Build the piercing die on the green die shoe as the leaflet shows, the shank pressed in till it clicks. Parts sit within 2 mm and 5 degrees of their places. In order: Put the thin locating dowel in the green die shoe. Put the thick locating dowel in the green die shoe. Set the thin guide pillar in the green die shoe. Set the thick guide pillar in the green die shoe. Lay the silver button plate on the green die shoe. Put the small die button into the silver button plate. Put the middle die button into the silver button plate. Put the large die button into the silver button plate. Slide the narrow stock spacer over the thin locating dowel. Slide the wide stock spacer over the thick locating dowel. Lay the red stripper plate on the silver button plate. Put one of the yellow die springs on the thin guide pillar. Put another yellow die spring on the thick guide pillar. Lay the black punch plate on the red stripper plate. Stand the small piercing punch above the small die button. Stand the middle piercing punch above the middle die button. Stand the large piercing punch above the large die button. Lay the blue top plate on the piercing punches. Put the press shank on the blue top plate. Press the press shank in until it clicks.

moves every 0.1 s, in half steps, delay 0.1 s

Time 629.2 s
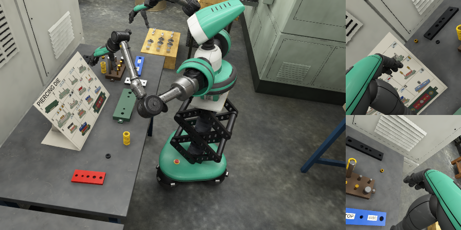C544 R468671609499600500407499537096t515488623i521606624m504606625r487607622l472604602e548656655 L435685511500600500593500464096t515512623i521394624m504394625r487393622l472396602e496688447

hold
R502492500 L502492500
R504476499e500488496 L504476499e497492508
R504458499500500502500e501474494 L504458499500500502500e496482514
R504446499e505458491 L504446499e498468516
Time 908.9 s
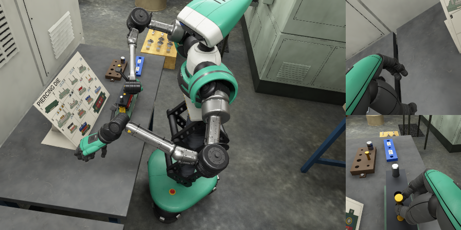C544 R462715505450581531552500585000t515537624i516558625m507545562r490543555l478542550e474632534 L447701386500600500599500515055t515488624i524419626m506418626r490460566l479461559e552669366

Rt500498500i500502500
Rt501498500i500502500
Rt500493500i499506500m500500502r500499501l500499501
Rt500489500i499510500r500497503l501497503
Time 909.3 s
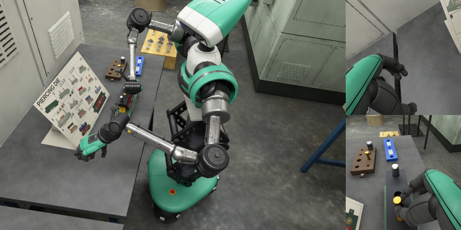C544 R462715505450581531553500585003t516535624i516561625m507545562r490543555l478542550e474632534 L447701386500600500599500515055t515488624i524419626m506418626r490460566l479461559e552669366

Rm500499507r500499505l500499504
Ri500505500m500499504r500497505l501498504
Ri500501500m500499508r500499506l501499505
Rl500500503
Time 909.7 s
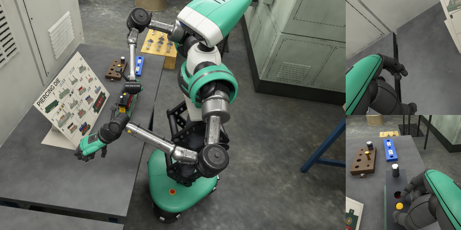C544 R462715505450581531553500585017t515525624i515570625m507544568r490540561l478540555e474632534 L447701386500600500599500515055t515488624i524419626m506418626r490460566l479461559e552669366

Rm500500505r500501503l500500503
Rr500500502
Rr500500502
Rl501500501
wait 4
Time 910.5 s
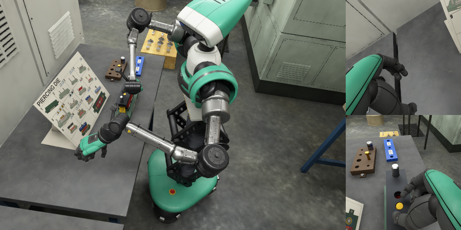C544 R462715505450581531553500585017t515524624i515570625m507543574r490540566l479539559e474632534 L447701386500600500599500515055t515488624i524419626m506418626r490460566l479461559e552669366

R500496500
R500484500498500498500
R500470502499498496500
R500466502493492489500
R500468504488488480500
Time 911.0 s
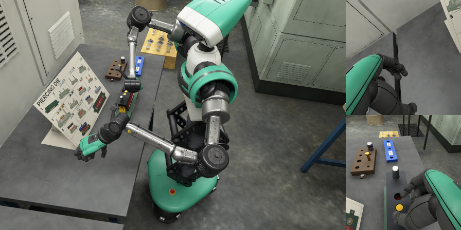C544 R462712505451582530552500585017t515524624i515570625m507543574r490540566l479539559e474630536 L447701386500600500599500515055t515488624i524419626m506418626r490460566l479461559e552669366

R499468508487484474500
R497468510487484472500
R497470512489484472500e509476541
R496472514489484472500e516466536
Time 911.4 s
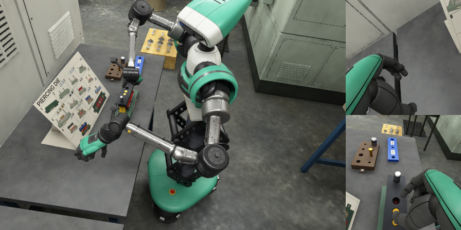C544 R462705505463592517542500591017t515524624i515570625m507543574r490540566l479539559e475627546 L447701386500600500599500515055t515488624i524419626m506418626r490460566l479461559e552669366

R499474512491484473500e512476536
R499476512493486477500e506490533
R497484512494490483500e505494525
R499490508497494488500e506490513
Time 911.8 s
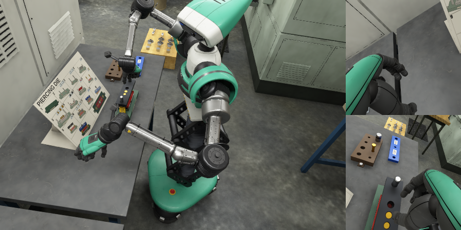C544 R462700508480598506531500595017t515524624i515570625m507543574r490540566l479539559e477622554 L447701386499600500599500515055t515488624i524419626m506418626r490460566l479461559e552668366

R500494504499496494500e506492503
hold
hold
hold
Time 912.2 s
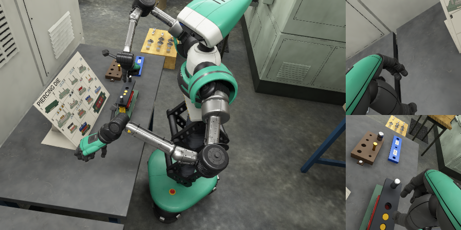C544 R462699509485599504528500596017t515524624i515570625m507543574r490540566l479539559e478620556 L447701386500600500599500515055t515488624i524419626m506418626r490460566l479461559e552669366

R500500500
Rt500496501i500505502m499500505
Rt500485502i502517502m499503521
Rt500473501i505528501m497525543
Rt500469498i505527498m499549546
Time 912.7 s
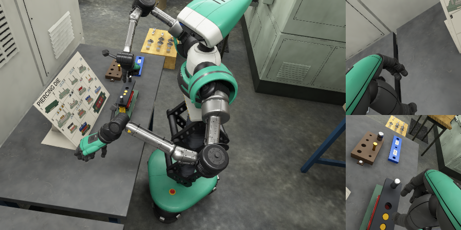C544 R462699509485599504528500596025t515520626i516576627m506543581r490540566l479539559e478620556 L447701386500600500599500515055t515488624i524419626m506418626r490460566l479461559e552669366

Rt500477496i507520496m499558529
Rt500488497m503539508
Rm502520500
hold
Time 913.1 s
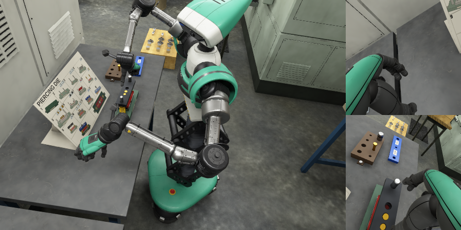C544 R462699509485599504528500596096t515489623i523601626m505599626r490540566l479539559e478620555 L447701386500600500599500515055t515488624i524419626m506418626r490460566l479461559e552669366

hold
R496494514500504498500t500503501i500500499m500496500
R490492533500508498500t500508502i500494500m500490500
R481504560500514496500t500511502i500491500m500489500
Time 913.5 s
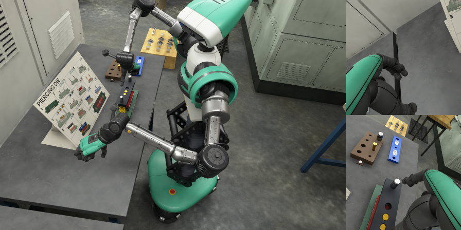C544 R462698509486599504529500596096t515488623i524601626m506605626r490540566l479539559e478620556 L447701386500600500599500515055t515488624i524419626m506418626r490460566l479461559e552669366

R472518579500520496500t500512501i500493499m500488500
R469526589499522494500t500510500i500493499m500488500
R469528591499522494500t500508499i500491499m500488499e512518564
R469528591501522494500t500509500i500489500m500488500
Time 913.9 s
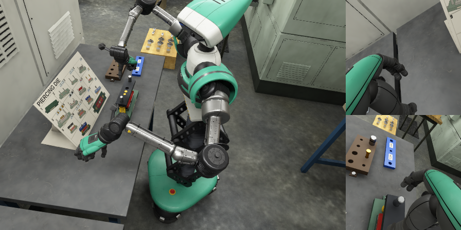C544 R457701525490599505541499591074t515502625i523591626m506590626r490540566l479539559e480623569 L447701386500600500599500515055t515488624i524419626m506418626r490460566l479461559e552669366

R469526591500522496500t500510500i500488500m500488500
R469526591500522496500t500511500i500495500m500495500
R469528591499522494500t500509500i500495500m500496500
R469528591499522494500t500503499i500497499m500497499
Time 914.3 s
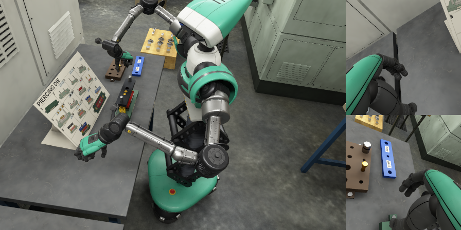C544 R450707545495600506556498583049t515513625i523578625m506576625r490540566l479539559e483628582 L447701386500600500599500515055t515488624i524419626m506418626r490460566l479461559e552669366

R469528591499524496500t501521496i499486498m500486497r500500498l500500499e514520534
R469526589499522496500t500502500i500498500m500499500r500500501l500500501e511516526
R469526587499522496500t501516497i500493499m500494499r500500499l500500499e509522523
R472528583499520496500t499492501i501505501m500507501r500500501l500500501e505536523
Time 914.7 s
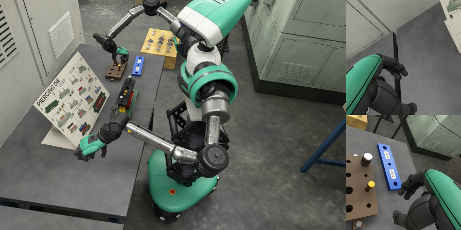C544 R444713565501600505569496572026t516528623i523569624m506568624r490540565l479539559e486633589 L447701386500600500599500515055t515488624i524419626m506418626r490460566l479461559e552669366

R475528573498518498500m500504501e502538518
R482526548500512498500e499526508
R491522521
R497512506
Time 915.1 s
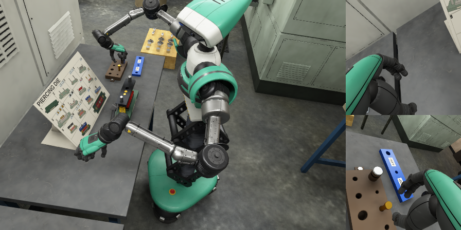C544 R439720580504600503578495563038t515521624i524574625m506574625r490540566l479539560e487640593 L447701386500600500599500515055t515488624i524419626m506418626r490460566l479461559e552669366

R500506500500500502500
hold
hold
R500516500t500502500i500498500m500497500
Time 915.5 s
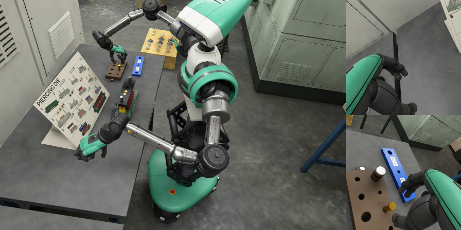C544 R439722581504600503578495562039t515520624i524574625m506574625r490540566l479539560e487641593 L447701386500600500599500515055t515488624i524419626m506418626r490460566l479461559e552669366

R498534500t500505500i500495500m500495500
R498542500e494532497
R500536500i500495500m500495500
R502520500t500503500i500495500m500495500
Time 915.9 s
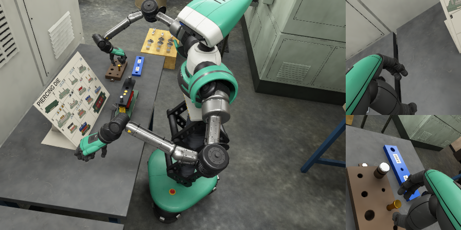C544 R439729581504600503578495562030t515524624i524569625m506569625r490540566l479539560e485646592 L447701386500600500599500515055t515488624i524419626m506418626r490460566l479461559e552669366

Rt500503500m500495500
Ri500495500m500495500
Rt500503500i500495500m500495500
R500500500t500503500i500495500m500495500
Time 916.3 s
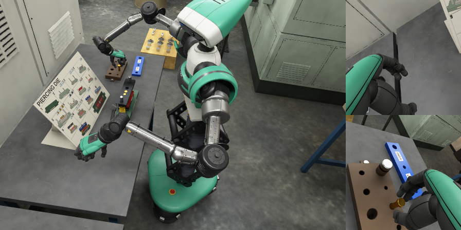C544 R439730581504600503578495563023t515527624i524565625m506564625r490540566l479539560e485646592 L447701386500600500599500515055t515488624i524419626m506418626r490460566l479461559e552669366

Rt500503500i500495500m500495500
Rt500504500i500495500m500495500
Rt500504500i500499500m500499500
Rm500501500
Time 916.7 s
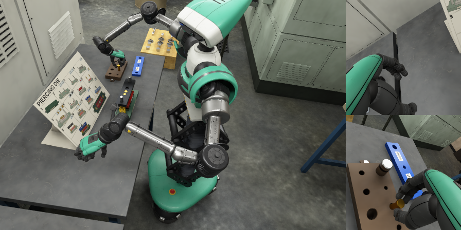C544 R439730581504600503578495563014t515530624i524560626m506559626r490540566l479539560e485646592 L447701386500600500599500515055t515488624i524419626m506418626r490460566l479461559e552669366

Rt500499500i499498499m500498499
Rt501504499i499495499m500495498r500500499l500500499
Rt501510497i499492498m500492497r500500497l501500497
Rt501514496i499491497m500492496
R500492498t501513496r500500497
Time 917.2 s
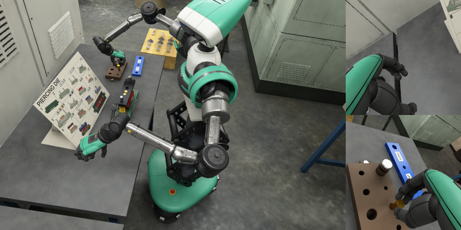C544 R439730581504600503578495563010t515532624i524558626m506558625r490540564l479539558e485646592 L447701386500600500599500515055t515488624i524419626m506418626r490460566l479461559e552669366

R498484498m499492497r500500497l501500497
R498472500m499493497
R500460500i498493498r500500497
R502434498r500500497l500500498
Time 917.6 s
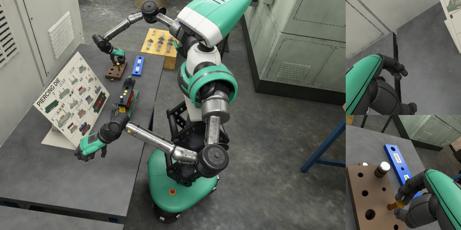C544 R438726581504600503578495563009t515532624i525557625m506557625r490540561l479539555e486645593 L447701386500600500599500515055t515488624i524419626m506418626r490460566l479461559e552669366

R505408491500498500500
R512406469500490500500
R521418446502482498500r500501498l500501498
R527438425502476498500
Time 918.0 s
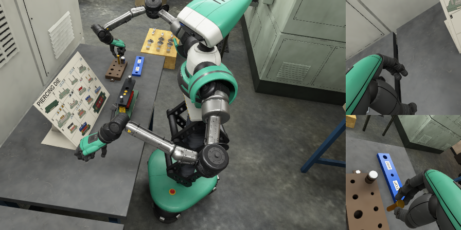C544 R440708577503600503575495566009t515533624i524557626m506557625r491540559l479539553e489639595 L447701386500600500599500515055t515488624i524419626m506418626r490460566l479461559e552669366

R531456409500470498500e491470477
R532472403500468498500t501513496r499501499l500501499e486468468
R534482401500468500500
R534486401500468500500
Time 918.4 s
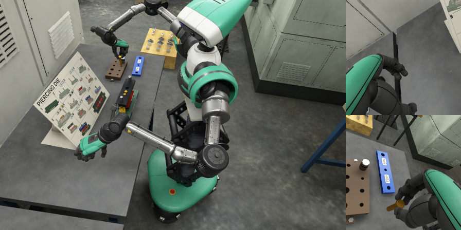C544 R446699557503600505558494581009t515533624i524557626m506557625r490541557l479541551e488632591 L447701386500600500599500515055t515488624i524419626m506418626r490460566l479461559e552669366

R534486401498468498500i498492497r500502499l500501500e477464439
R534486401498468498500e480460433
R534484399498468500500e485456426
R534484399500468500500e488458420
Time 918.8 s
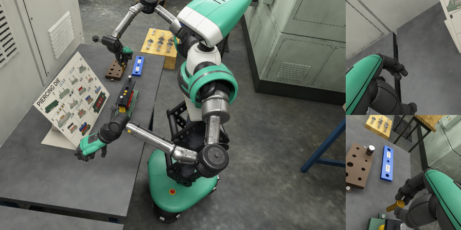C544 R453697535502600505537494593009t515533624i524557625m506557625r490543556l478542551e483626579 L447701386500600500599500515055t515488624i524419626m506418626r490460566l479461559e552669366

R534488403500470500500e488470420
R531508413498472500500e486490430
R525526430498476500500
R513534459498486498500
